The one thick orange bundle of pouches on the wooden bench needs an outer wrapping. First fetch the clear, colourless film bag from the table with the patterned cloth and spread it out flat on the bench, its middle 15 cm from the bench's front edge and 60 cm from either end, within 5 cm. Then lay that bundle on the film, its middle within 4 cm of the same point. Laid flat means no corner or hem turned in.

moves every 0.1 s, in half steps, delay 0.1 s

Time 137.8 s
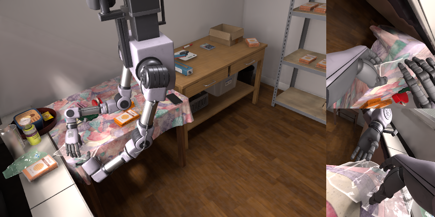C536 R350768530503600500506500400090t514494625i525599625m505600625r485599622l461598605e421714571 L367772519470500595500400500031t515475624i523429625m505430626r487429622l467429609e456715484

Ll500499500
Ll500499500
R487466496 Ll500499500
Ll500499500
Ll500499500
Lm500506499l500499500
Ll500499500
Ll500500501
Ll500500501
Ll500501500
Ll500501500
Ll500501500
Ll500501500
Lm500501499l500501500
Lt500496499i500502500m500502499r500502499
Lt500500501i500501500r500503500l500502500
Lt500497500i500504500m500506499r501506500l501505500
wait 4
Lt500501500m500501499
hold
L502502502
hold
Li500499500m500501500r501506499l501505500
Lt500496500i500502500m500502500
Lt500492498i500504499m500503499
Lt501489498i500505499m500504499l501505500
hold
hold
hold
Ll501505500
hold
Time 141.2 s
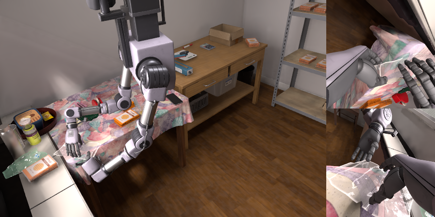C536 R350767530503600500506500400090t514495625i525599625m505600625r485599622l461598605e422714571 L367772519470500595500400500028t515474624i523430625m505431625r487430622l467430609e456715484

Li500505499
hold
Ll501505500
Lt500502500i500499500m500501500r500503500l500502500
Lt500498501i500503501m500504500r500505500l501504500
Lt500497501i500504501m500505500r501506500l501505500
Li500504500
hold
hold
Lt500497500m500505500
hold
hold
Lm500506500l501505500
Lr501506499
hold
Lt500501500
hold
Li500499500
Ll501505500
Lr500501500
hold
hold
Ll501505500
hold
hold
hold
Lm500506499l501505500
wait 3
Ll501505500
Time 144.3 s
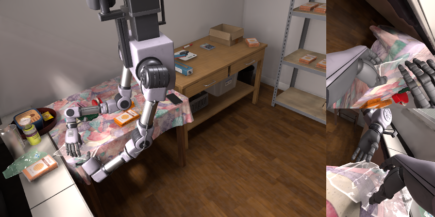C536 R350766530502600500507500400090t515495625i525599625m505600625r485599622l461598605e422714571 L367772519470500595500400500027t515474624i523430625m505433626r487432622l468432609e456715484

hold
hold
Lm500501499
Lt500496499i500502500m500502499r500502499
Lt500500501i500501500l500502500
Lt500497500i500504500m500506499r501506500l501505500
hold
hold
hold
Ll501505500
Lt500501500m500501499
hold
hold
Ll501505500
Li500499500l501504500
Lt500496499i500502499m500502499
Lt500492498i500504499m500503499
Lt501489498i500505499m500504499
hold
hold
hold
Li500505499l501504500
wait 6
Lt500499501i500502501m500504500
Lt500497501i500504501m500505500r501507499l501506500
hold
hold
hold
Li500504500
Lm500506500r500502499
hold
hold
hold
hold
hold
Lt500497500i500504500
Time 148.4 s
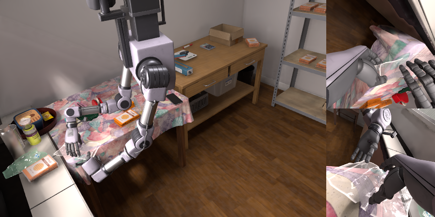C536 R350766529502600500506500400090t515495624i525599625m505600625r485599622l461597606e422714571 L367772519470500595500400500024t515472624i522431625m505435626r487433622l468434610e456715484

Ll501506500
Li500499500
Li500499500
Li500499500
Lt500496500i500499500
Lt500501500i500499500
Li500499500
Li500499500
Li500499500m500506499l501506500
Li500499500
Li500499500
Li500499500
Li500499500
Li500499500
Li500499500l501506500
Li500501500m500501499l501504500
Lt500496499i500502500m500503499
Lt500499500r500503500
Lt500496500i500505500m500506499r501506500l501506500
hold
hold
hold
hold
Lt500501500m500501499
Ll501506500
hold
Ll501507500
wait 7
Lm500501500r501506499
R489480498
R489478498
R489476498 Li500505500l501507499
R489474498
R489472498
hold
R489468498 Lr500502499
hold
R489466498 Ll500502499
R489464498
Li499505500
hold
Li500501500
Lt500496499i500503499m500502499
Lt499500500i500502500m500502500r500502500l501503500
Lt500496500i499505500m500506500r501506500l501507500
hold
hold
hold
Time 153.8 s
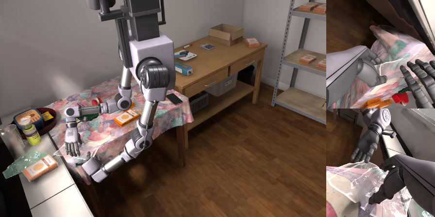C536 R350765530502600500506500400090t515495624i525599625m505600625r485599622l461597606e422714571 L367772519470500595500400500022t515472624i522433625m505436625r488435622l468436610e456715484

hold
Lt499500500i500501500m500501500r500501500l500502499
Lt500496499i500503499m500502499r500502499
Lt500491498i500506499m500503499
Lt500489497i499507498m500504498r500503499l500503499
hold
hold
hold
hold
hold
hold
hold
hold
hold
hold
hold
hold
hold
hold
Lm500504499
hold
hold
hold
hold
hold
hold
hold
hold
Ll500502500
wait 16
R485466496
hold
R485464496
hold
hold
hold
R485462496
hold
hold
hold
hold
hold
hold
hold
Lt500502501i500500501m500501500l501503500
Lt500499501i500503501m500505500r500505500l501506500
hold
Lt500498501
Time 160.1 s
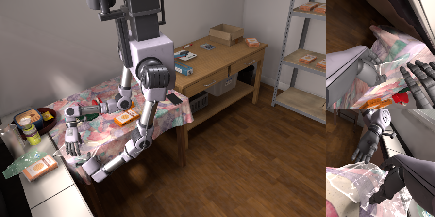C536 R350765530502600500506500400090t515495624i525599625m505600625r485599622l461597606e422714571 L367772519470500595500400500019t515469624i522434625m505437625r488436622l469437610e456715484

hold
hold
Lt500502501i500499500m500501500r500501500l501503500
Lt500498500i500501500
Lt500494499i500504499m500503499
Lt501491498i500505499r500502499
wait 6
Lt500500501i500502500m500503500r500503500l501505500
Lt500499501i500504500m500505500r500505500l501507500
hold
hold
Lt500498501
hold
Lt500500501i500501500m500501499r500501500l500502499
Lt500496499i500503499m500502499l500503499
Lt500500501i500502500m500504500r500504500l501505499
Lt500498501i500504500m500505500r500505500l501507499
hold
hold
Lr500506500
Lm500506500
Lt500499500i500501500m500501499r500501500l500502499
Lt500495499i500503499m500503499r500502499
Lt500500501i500502500m500504499r500504500l501505500
Lt500498501i500504501m500506500r501506500l501506500
Li500504501
Li500504500
Ll501507500
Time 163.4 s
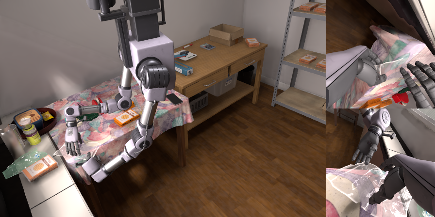C536 R350764530503600500506500400090t515495624i525599625m505600625r485599622l461597606e422714571 L367772519470500595500400500017t515468624i522435625m505438626r488437622l469439610e456715484

Lt500497501
Lt500499500i500501500m500502499l501503500
Lt500495499i500503499m500503499
Lt500499500i500503500m500504499r500504500l501505499
Lt500497500i500505500m500506499r501506500l501507499
hold
hold
hold
hold
Lt500499500i500501500m500502499r500502499l500502499
Lt500495499i500504499m500503499
Lt501491497i500506498m500504498r500503499l500503499
Lt501490497
hold
hold
hold
R481468495
hold
R481466495
hold
hold
R481464495
hold
hold
R481462495
Ll500502500
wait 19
Lm500503499
hold
hold
hold
hold
hold
hold
hold
hold
hold
hold
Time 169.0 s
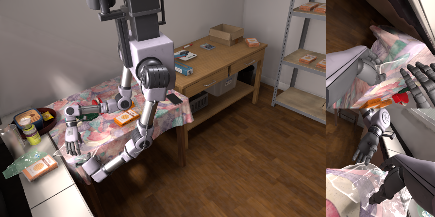C536 R351764530503600500506500400090t515495624i525599625m505600625r485599622l461597606e422714571 L367772519470500595500400500012t516465623i522437624m505439625r488438622l469440610e456715484

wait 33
R483466495
R485466496 Lt501490497i500505499m500504499l500502499
R489464498 Lt501489497i500506499r500502499
R492464499
R494464499
R498464500
R500462502
R502462502
hold
hold
Lt499503502i500499501m500502500r500503500l501504500
Lt499501502i500501501m500504500r500505500l501506500
hold
hold
hold
Li500502501
Lt500501501i500499501m500501500r500501500l500501500
Lt500495499i500502500m500502500l500502500
Lt501489496i500506498m500504498r500502499
Lt499504502i500498501m500501501r500502500l501503500
Lt499501502i500502501m500504501r500505500l501506500
